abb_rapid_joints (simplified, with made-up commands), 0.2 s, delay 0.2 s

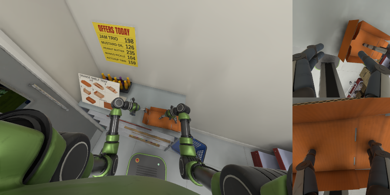R joints -3 3 94 39 -92 99, 481 -129 15, 0 -1 -100, -4 -100 1, 126, tips 0 -76 146, 12 75 147, -12 75 147. L joints 6 -6 115 58 -92 103, 460 126 119, 17 -29 -94, 16 -93 32, 87, tips 0 52 146, 12 -51 147, -12 -51 147. Torso joints 727. Base. Camera 100 12 862, 57 9 -81, 16 -99 0
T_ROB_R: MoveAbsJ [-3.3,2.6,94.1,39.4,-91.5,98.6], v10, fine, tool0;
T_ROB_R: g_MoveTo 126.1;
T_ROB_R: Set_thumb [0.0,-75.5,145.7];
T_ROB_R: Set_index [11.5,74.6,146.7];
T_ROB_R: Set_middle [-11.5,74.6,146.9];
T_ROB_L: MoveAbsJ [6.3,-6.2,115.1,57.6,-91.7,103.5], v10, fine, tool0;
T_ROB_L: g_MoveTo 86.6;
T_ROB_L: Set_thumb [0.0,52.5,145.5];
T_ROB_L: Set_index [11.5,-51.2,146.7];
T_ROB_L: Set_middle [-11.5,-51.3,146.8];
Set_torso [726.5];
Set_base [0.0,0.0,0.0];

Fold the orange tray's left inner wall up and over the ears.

T_ROB_R: MoveAbsJ [-3.9,2.8,92.6,38.2,-90.3,98.5], v30, fine, tool0;
T_ROB_R: g_MoveTo 118.4;
T_ROB_R: Set_thumb [0.0,-72.8,146.1];
T_ROB_R: Set_index [11.5,70.6,147.8];
T_ROB_R: Set_middle [-11.5,71.9,148.1];
T_ROB_L: MoveAbsJ [13.8,-2.3,111.1,58.7,-97.1,105.9], v150, fine, tool0;
T_ROB_L: g_MoveTo 86.9;
T_ROB_L: Set_thumb [0.0,52.8,145.8];
T_ROB_L: Set_index [11.5,-51.4,147.0];
T_ROB_L: Set_middle [-11.5,-51.7,146.8];
Set_torso [725.7];
Set_base [0.0,0.1,0.0];
